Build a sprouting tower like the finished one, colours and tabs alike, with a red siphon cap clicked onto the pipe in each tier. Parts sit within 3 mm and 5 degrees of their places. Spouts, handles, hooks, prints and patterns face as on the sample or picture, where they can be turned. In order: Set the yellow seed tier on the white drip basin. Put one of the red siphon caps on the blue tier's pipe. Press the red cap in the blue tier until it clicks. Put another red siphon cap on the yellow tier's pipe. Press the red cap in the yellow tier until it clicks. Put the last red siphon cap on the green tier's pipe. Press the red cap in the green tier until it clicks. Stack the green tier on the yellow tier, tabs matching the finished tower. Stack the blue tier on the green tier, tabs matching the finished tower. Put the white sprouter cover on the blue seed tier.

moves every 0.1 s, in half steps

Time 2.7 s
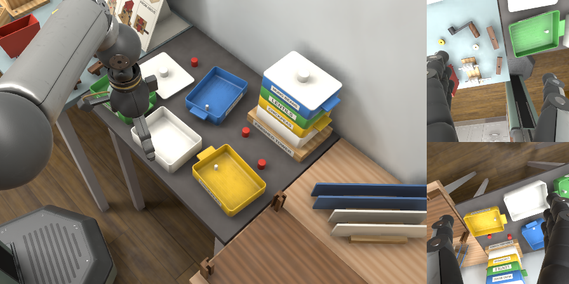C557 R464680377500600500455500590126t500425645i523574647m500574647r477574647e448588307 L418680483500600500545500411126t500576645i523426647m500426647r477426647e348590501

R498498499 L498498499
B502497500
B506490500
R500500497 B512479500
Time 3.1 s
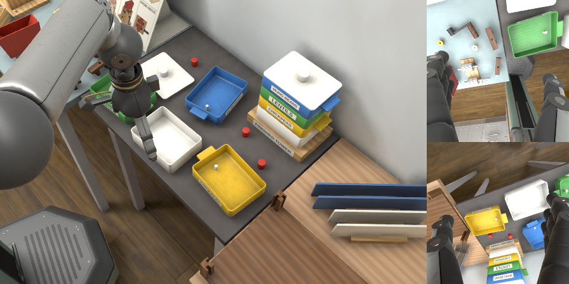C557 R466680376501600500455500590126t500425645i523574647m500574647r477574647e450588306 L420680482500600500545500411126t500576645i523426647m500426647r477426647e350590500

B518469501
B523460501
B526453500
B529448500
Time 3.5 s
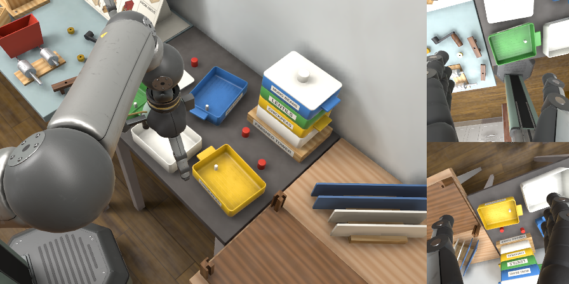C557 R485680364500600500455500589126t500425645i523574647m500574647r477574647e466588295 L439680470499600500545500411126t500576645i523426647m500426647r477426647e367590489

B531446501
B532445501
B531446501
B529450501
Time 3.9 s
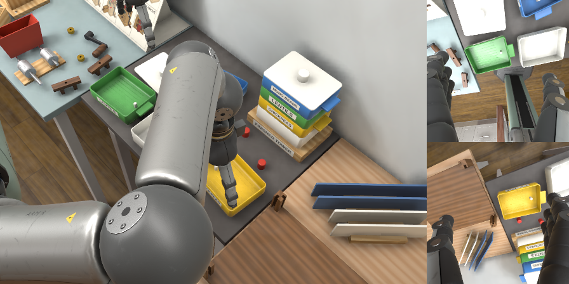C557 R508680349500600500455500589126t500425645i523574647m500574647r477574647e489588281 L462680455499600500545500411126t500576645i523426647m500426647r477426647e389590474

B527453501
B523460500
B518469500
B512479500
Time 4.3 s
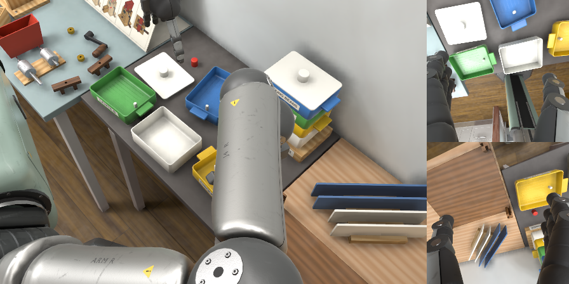C557 R525681338500600501455499589126t500425645i523574647m500574647r477574647e507588269 L478680444499600500545501411126t500576645i523426647m500426647r477426647e406590463

B506489500
hold
hold
hold
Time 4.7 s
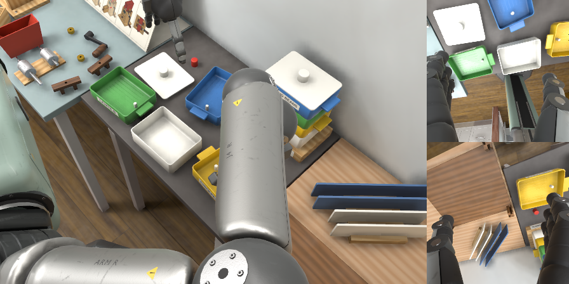C557 R525680339500600500455500589126t500425645i523574647m500574647r477574647e509588268 L478680444500600500545500411126t500576645i523426647m500426647r477426647e408590461

hold
hold
hold
hold
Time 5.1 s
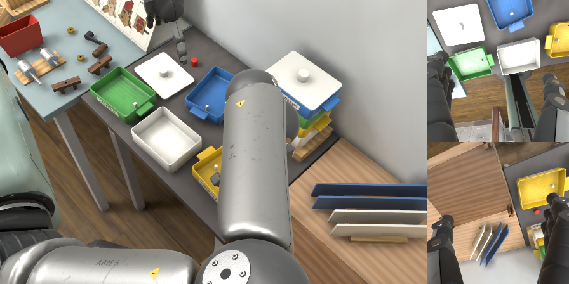C557 R526680338500600500455500589126t500425645i523574647m500574647r477574647e509588268 L479680444499600500545500411126t500576645i523426647m500426647r477426647e409590461

hold
hold
hold
R501500490 L501500493500496500500
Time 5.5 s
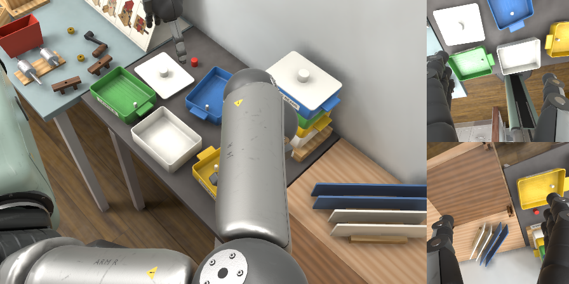C557 R525680338500600500455500589126t500425645i523574647m500574647r477574647e509588268 L479680444500600500546500411126t500576645i523426647m500426647r477426647e408590461

R506500476 L508500485500488500500
R508498454 L512504474500478500500
R511498435 L516508464500470500500
R512500428 L519512458500466500500
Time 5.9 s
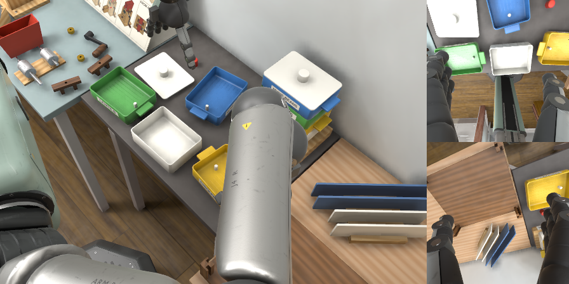C557 R528680328500600501455499589126t500425645i523574647m500574647r477574647e508590259 L482681438499600500561500421126t500576645i523426647m500426647r477426647e412591460

R513500431e485512450 L521518458500464500500
R510498450 L523524459500464500500
R504498471 L522528460500464500500
R501498487 L522534460500464500500
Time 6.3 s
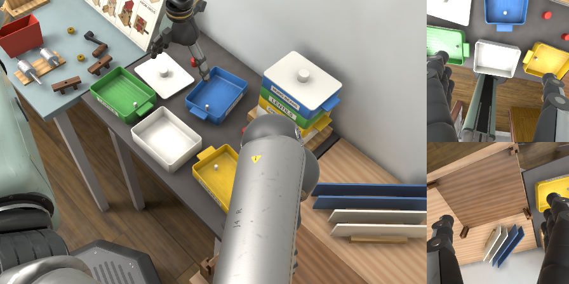C557 R530680318500600501455499589126t500425645i523574647m500574647r477574647e505592250 L487686430499600500578501438126t500576645i523426647m500426647r477426647e421594458

L522536460500462497500
L520538459500462497500
L520540459500464500500
L520540459500464500500e547522480
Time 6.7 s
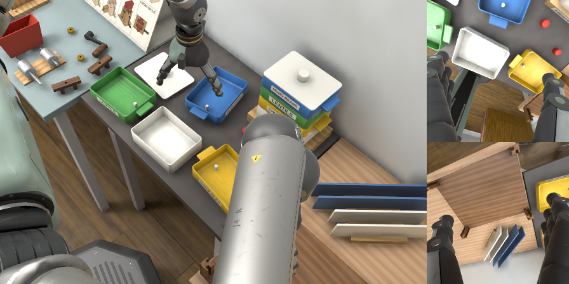C557 R530680318500600500455500589126t500425645i523574647m500574647r477574647e505593250 L492695421499600500593501462126t500576645i523426647m500426647r477426647e431599455

L520542459498464499500e544524480
L520544459498464499500
L520546459500462500500
L519546461501462498500
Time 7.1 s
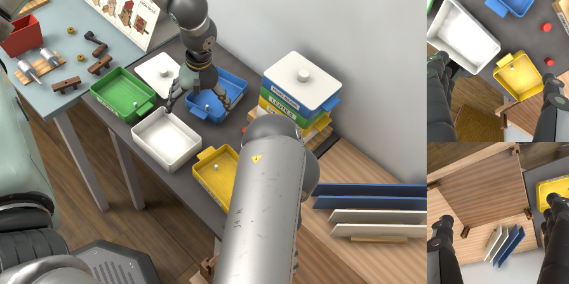C557 R530680318500600500455500589126t500425645i523574647m500574647r477574647e505592250 L498706411499600500600501494126t500576645i523426647m500426647r477426647e441605451

L520546459501464498500
L520546459498464499500
L522544460498464499500
L520544462500464500500
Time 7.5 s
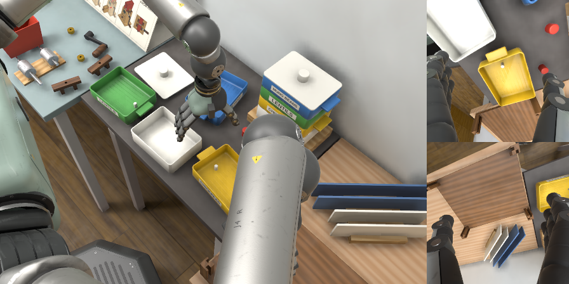C557 R530680318500600500455500589126t500425645i523574647m500574647r477574647e505592250 L503717401500600500598501521126t500576645i523426647m500426647r477426647e450613446

L519542461500464500500
L520540459500462500500
L522538460500464497500
L519534463500466497500
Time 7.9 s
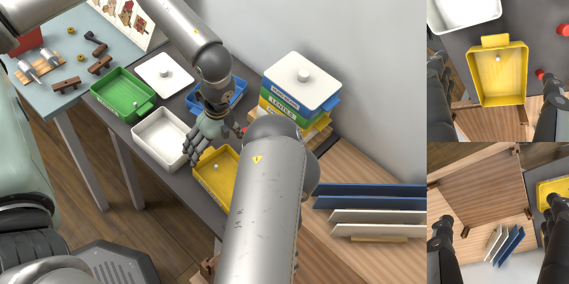C557 R530680318500600500455500589126t500425645i523574647m500574647r477574647e505592250 L508725394500600500589500545126t500576645i523426647m500426647r477426647e457622439

L516530466500468500500
L511520475500476500500
L506510484498486499500
L501502493500494497500
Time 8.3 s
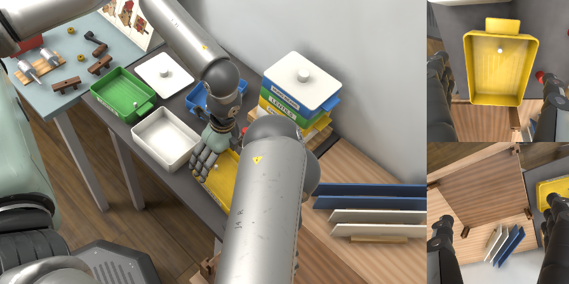C557 R530680318500600501455500589126t500425645i523574647m500574647r477574647e505592250 L511730387500600500579501561126t500576645i523426647m500426647r477426647e461628434

hold
L497498500500500500500
hold
hold
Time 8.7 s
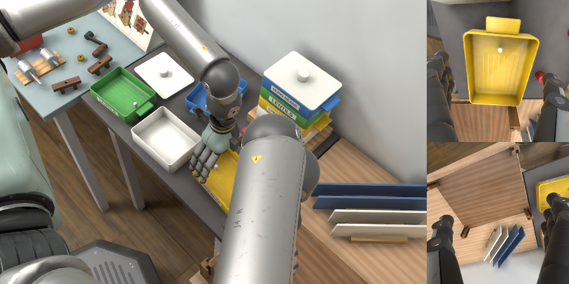C557 R530680318500600500455500589126t500425645i523574647m500574647r477574647e505592250 L511730387500600500579500561126t500576645i523426647m500426647r477426647e462628433

hold
hold
R494498500 L495498503
R493496502
L496496502
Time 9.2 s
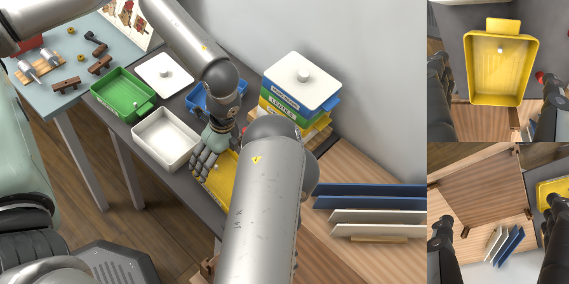C557 R530680318500600501455500589126t500425645i523574647m500574647r477574647e505592249 L511730387500600500579500561126t500576645i523426647m500426647r477426647e461628434

hold
R497498500
hold
Lt500502499i500498499m500498499r500498499
Lt500509495i500491496m500491496r500491496
Lt500518488i500481489m500481489r500481489
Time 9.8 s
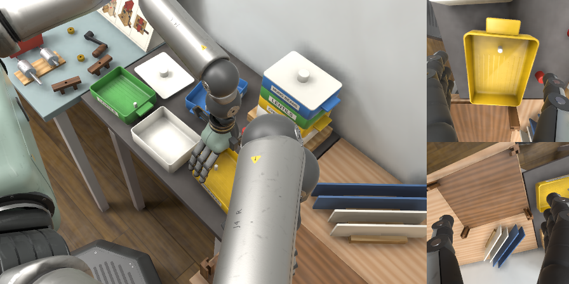C557 R530680318500600500455500589126t500425645i523574647m500574647r477574647e505592250 L511730387500600500579500561126t500577644i523424646m500424646r477424646e461627434

Lt500524483i500478487m500478487r500478487
Lt500521483i500480486m500480486r500480486
Li500487490m500487490r500487490
Lt500507493
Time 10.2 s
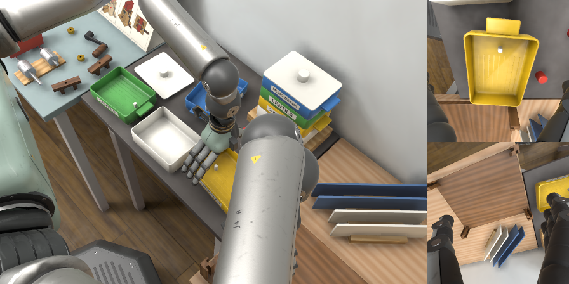C557 R530680318500600501455500589126t500425645i523574647m500574647r477574647e505592250 L511730387500600500579500561126t500599628i523401631m500401631r477401631e461627434

hold
hold
Lt500496503i500504502m500504502r500504502
Lt500492507i500508505m500508505r500508505
Lt500489510i500511507m500511507r500511507
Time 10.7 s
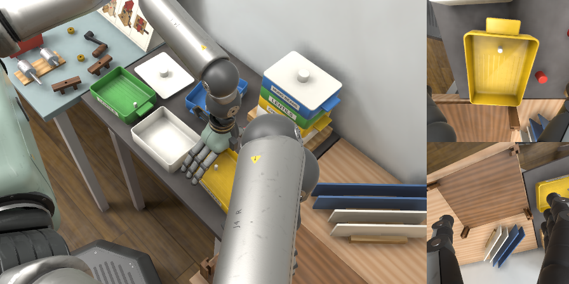C557 R530680318500600501455500589126t500425645i523574647m500574647r477574647e505592250 L511730387500600500579500561126t500600627i523402632m500402632r477402632e461627434

Lt500489509i500511507m500511507r500511507
Lt500489508i500511507m500511507r500511507
Lt500497501i500501500m500501500r500501500
Lt500501500i500501501m500501501r500501501
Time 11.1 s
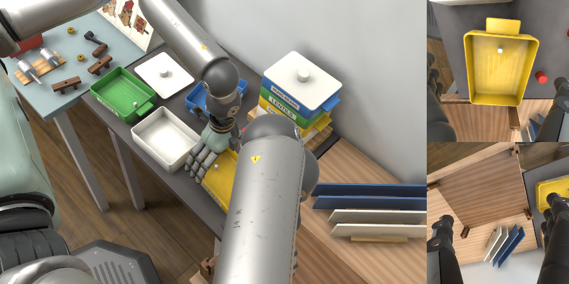C557 R530680318500600501455500589126t500425645i523574647m500574647r477574647e505592250 L511730387500600500579500561126t500589636i523413638m500413638r477413638e461627434

Lt500499501i500503502m500503502r500503502
hold
Lt500495504
Lt500496503
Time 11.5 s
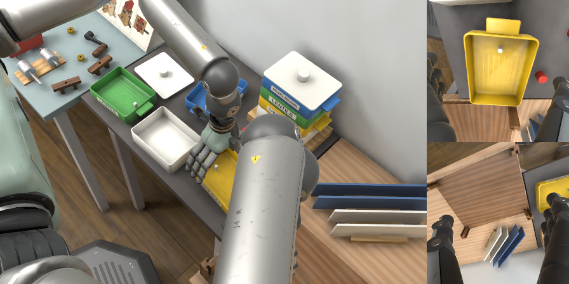C557 R530680318500600500455500589126t500425645i523574647m500574647r477574647e505592250 L511730387500600500579500561126t500588637i523415640m500415640r477415640e461627434

Lt500500501
Lt500498501
hold
L499506502t500495503i500502502m500502502r500502502e504500493
L502518501i500499500m500499500r500499500
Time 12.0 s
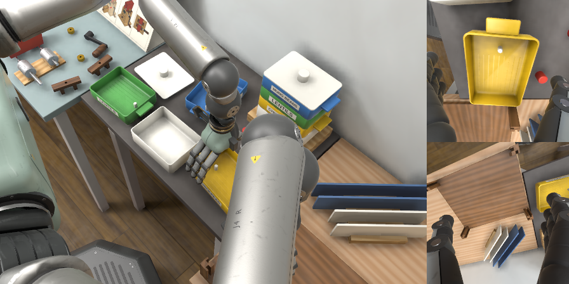C557 R530680318500600500455500589126t500425645i523574647m500574647r477574647e505592250 L511730387500600500579500561126t500585639i523416641m500416641r477416641e461627433

L502532501t500492504i500502501m500502501r500502501
L500548500t500498501i500503502m500503502r500503502
L497550500t500496502i500506504m500506504r500506504
L496538502t500495503i500509505m500509505r500509505
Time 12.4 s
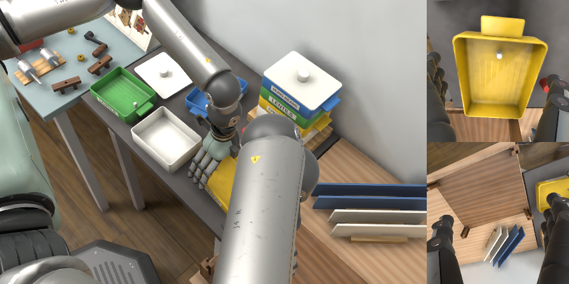C557 R530680318500600501455500589126t500425645i523574647m500574647r477574647e505592250 L512740387500600500579501561126t500581642i523419643m500419643r477419643e463633432

L497520500t500491503i500511504m500511504r500511504
L497506500t500491503i500512503m500512503r500512503
Lt500493501i500510501m500510501r500510501
Lt500502499i500505500m500505500r500505500
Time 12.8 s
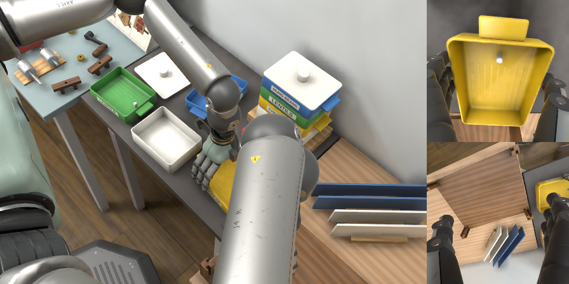C557 R530680318500600500455500589126t500425645i523574647m500574647r477574647e505592250 L512743387500600500579500561125t500574644i523431647m500431647r477431647e463635431

Lt500502500i500501501m500501501r500501501
Lt500493504i500503502m500503502r500503502
Lt500485506i500505503m500505503r500505503
L496490502t500486505i500508503m500508503r500508503
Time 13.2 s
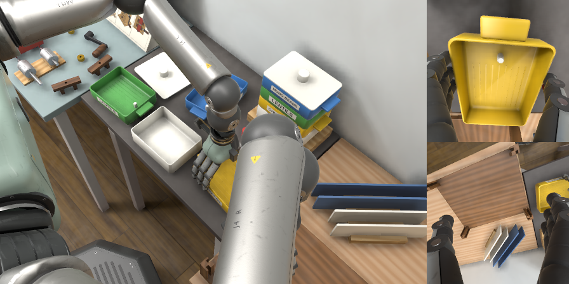C557 R530680318500600501455500589126t500425645i523574647m500574647r477574647e505592250 L512742387500600500579500561125t500575645i523432647m500432647r477432647e463635431

L496478502t500484505i500512501m500512501r500512501
L496458502500508500500i500513501m500513501
L492436503500520500500t500484505m500511501r500511501
L486432507500528500500i500509502r500509502
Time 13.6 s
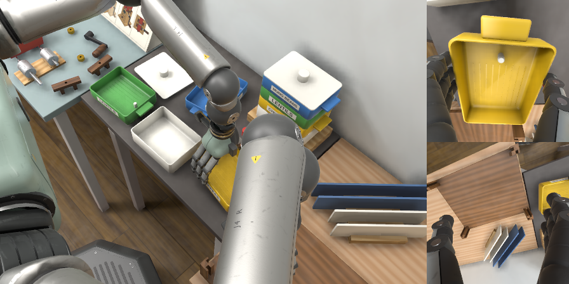C557 R530680318500600500455500589126t500425645i523574647m500574647r477574647e505592250 L511734388500600500583500555123t500576645i523434647m500434647r477434647e462629433

L484446510498534499500
L484460510498538499500e487462512
L484470510500538500500e490466505
L485476511500536500500
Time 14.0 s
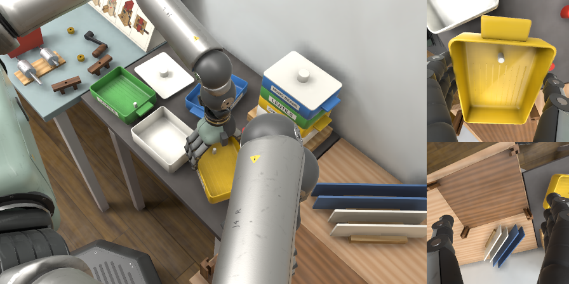C557 R530680318500600500455500589126t500425645i523574647m500574647r477574647e505592250 L508725390500600500595500530124t500576645i523434647m500434647r477434647e459620436

L484480510500536500500
L484482510500538500500
L484484510500536500500
L482486511500536500500
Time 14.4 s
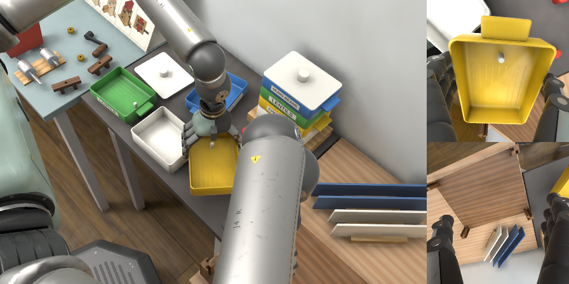C557 R530680318500600500455500589126t500425645i523574647m500574647r477574647e505592250 L505722392500600500600500506124t500576645i523434647m500434647r477434647e456616438

L482490511500536500500
L484492510500538500500
L484492510500536500500
L484492510498536499500
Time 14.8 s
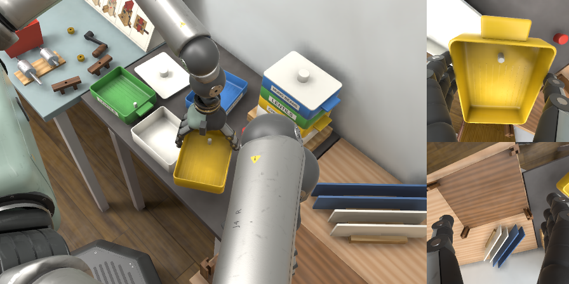C557 R530680318500600500455500589126t500425645i523574647m500574647r477574647e505592249 L502720394500600500597500475124t500576645i523434647m500434647r477434647e454613440

L484492510498538499500
L484494510500536500500e493484502
L482496511500536500500e493486502
L484496510500536500500e492488503
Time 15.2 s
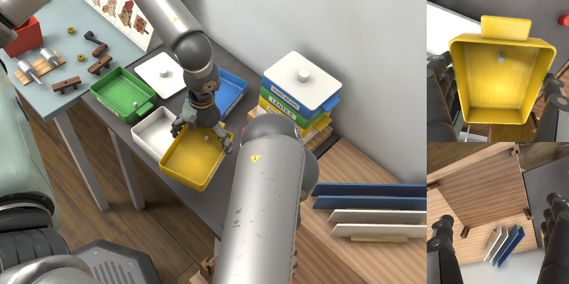C557 R530680318500600500455500589126t500425645i523574647m500574647r477574647e505592249 L499719396500600500587500452124t500576645i523434647m500434647r477434647e452609441

L484496510500538500500
L484498510500538500500
L482498511500536500500
L484498510500536500500
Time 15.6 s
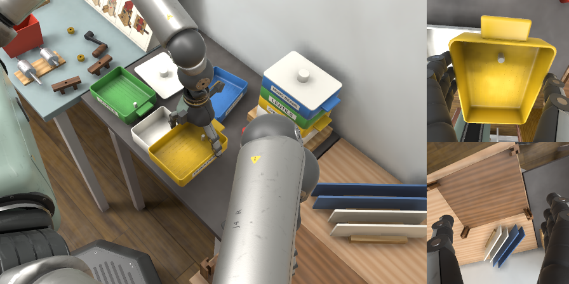C557 R530680318500600501455500589126t500425645i523574647m500574647r477574647e505593249 L496719398500600500570500428124t500576645i523434647m500434647r477434647e450607442

L484500510500536500500
L484500510500536500500
L484500510500538500500
L484500510500538500500
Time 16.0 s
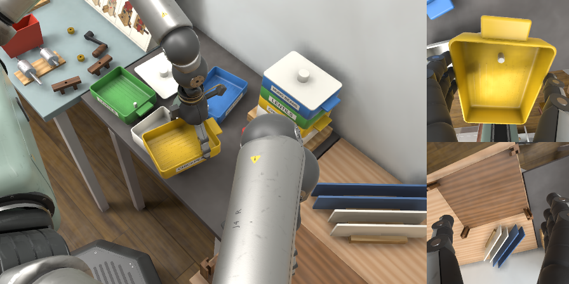C557 R530680318500600501455500589126t500425645i523574647m500574647r477574647e505593249 L493719400500600500544500410124t500576645i523434647m500434647r477434647e448605443

L484502510500536500500
L481502510500536500500
L481502510500536500500e494490500
L484502510500536500500e493500508
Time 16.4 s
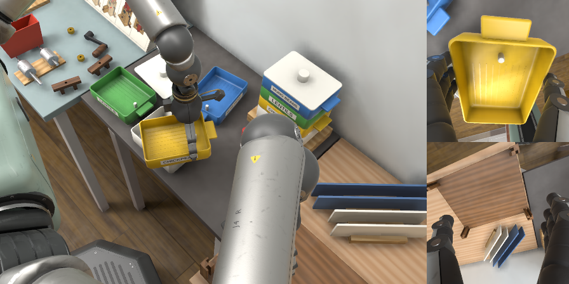C557 R530680318500600500455500589126t500425645i523574647m500574647r477574647e505592250 L489720402500600500517500401124t500576645i523434647m500434647r477434647e446603444

L484504510500538500500e493516517
L484504510500536500500e493514517
L484504510500536500500e494504510
L484506510500538500500e496496502
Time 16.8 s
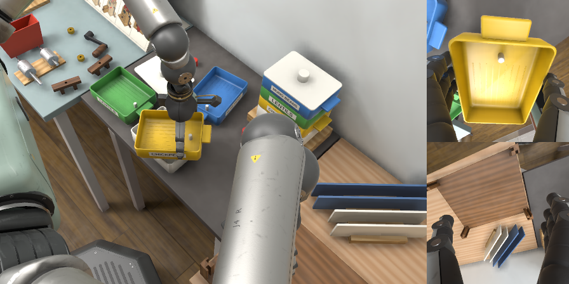C557 R530680318500600500455500589126t500425645i523574647m500574647r477574647e505592250 L487722404500600500488500401124t500576645i523434647m500434647r477434647e444605448

L484506510500538500500
L484504510500536500500e494508510
L484506510500536500500e491522519
L484508510500536500500e493520517
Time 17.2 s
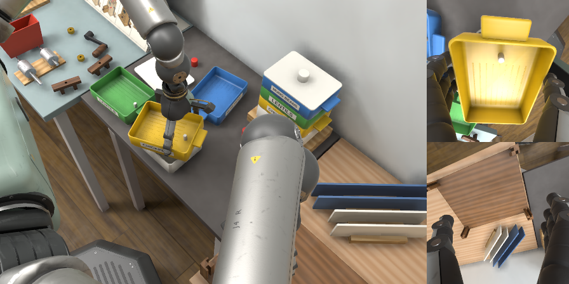C557 R530680318500600501455500589126t500425645i523574647m500574647r477574647e505593249 L484723406500600500460500408124t500576645i523434647m500434647r477434647e442606450

L484508510500536500500e495506509
L484506510500536500500t500482506r500508501
L485506508500534500500
L486506507502528501500
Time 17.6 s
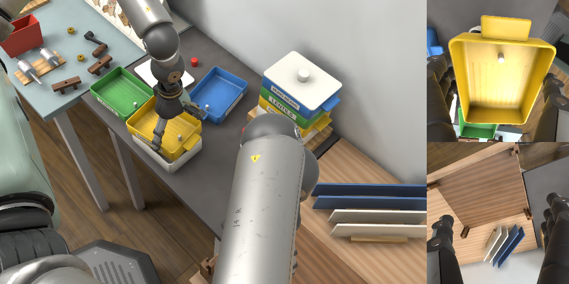C557 R530680318500600500455500589126t500425645i523574647m500574647r477574647e505592250 L481725408500600500439500421124t500576645i523434647m500434647r477434647e441607452

L490504505502520501500
L495502503500510500500
L496500502500504500500
hold
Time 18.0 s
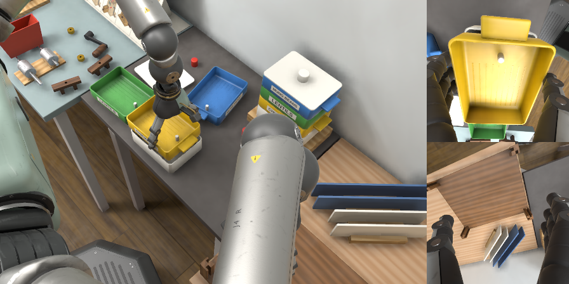C557 R530680318500600500455500589126t500425645i523574647m500574647r477574647e505592250 L480727409500600500429500429124t500575645i523434647m500434647r477434647e441607452

hold
L501502498500500503500
L505506497
L503512497500500503500
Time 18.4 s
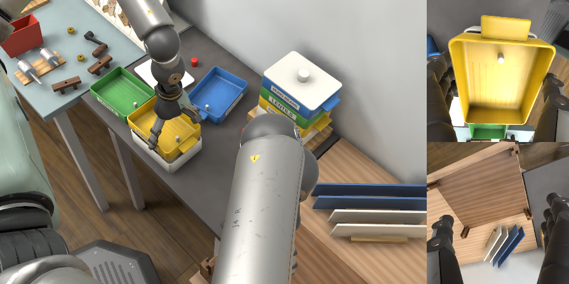C557 R530680318500600500455500589126t500425645i523574647m500574647r477574647e505592250 L480727409499600500429499430124t500575645i523434647m500434647r477434647e442608451

L500516500
L497516500
L496510499
L496504499
